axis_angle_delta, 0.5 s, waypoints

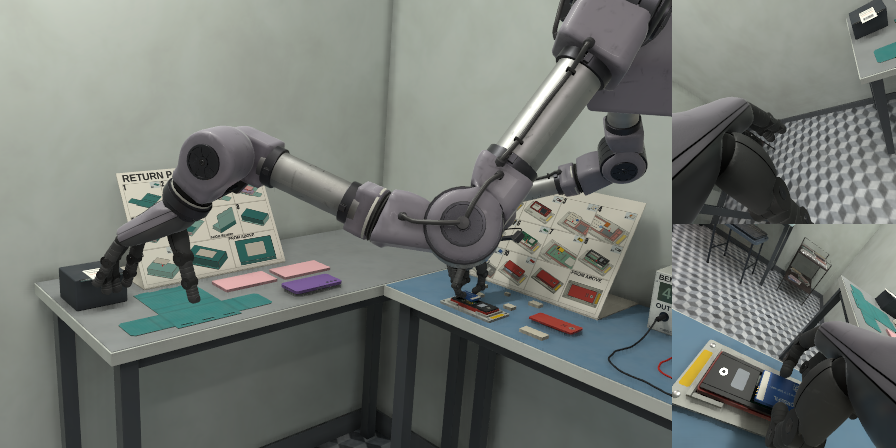R 292 -403 27, -7 5 -100, 61 79 0, 17, tips 15 24 109, 23 66 110, 5 45 62, -12 42 56, -28 40 51. L 592 425 266, 0 0 -100, -100 0 0, 96, tips 15 12 123, 26 -105 124, 5 -106 125, -16 -106 122, -40 -102 103. Base. Camera 45 1195 607, 34 -91 -25, -93 -36 4

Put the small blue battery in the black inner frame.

right position: 0.0 0.1 -0.6; rotation: 0.27 0.86 -0.44 2.2; gripper: 0.1; thumb: 0.1 0.4 -0.2; index: 0.0 -0.5 -0.2; middle: 0.0 0.0 0.0; ring: 0.0 0.0 0.0; little: 0.0 0.0 0.0
left position: 0.0 0.0 0.0; thumb: 0.0 0.0 0.0
base: 0.0 0.0 0.0
